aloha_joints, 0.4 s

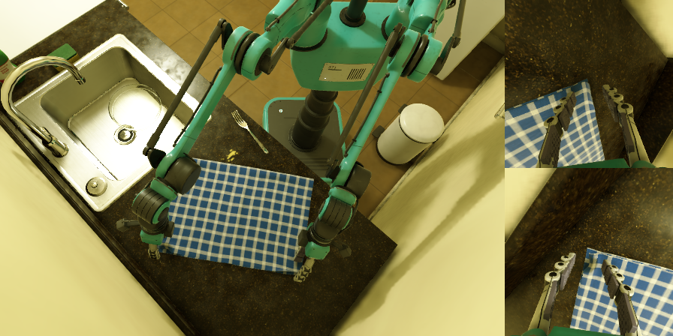R joints 34 80 111 0 76 67, 712 -631 222, 20 -13 -97, -96 17 -22, 54. L joints -28 77 121 0 61 107, 783 -218 211, 42 -22 -88, 88 -13 46, 54. Torso joints 323. Camera 857 -402 1220, -36 5 -93, 2 100 4
[-0.483, 1.343, 2.120, 0.002, 1.068, 1.869, 0.46, 0.587, 1.391, 1.939, 0.004, 1.329, 1.168, 0.46, 0.323]

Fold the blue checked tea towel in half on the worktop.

[-0.489, 1.299, 1.967, -0.005, 1.179, 1.875, 0.46, 0.593, 1.344, 1.826, 0.004, 1.394, 1.163, 0.46, 0.323]
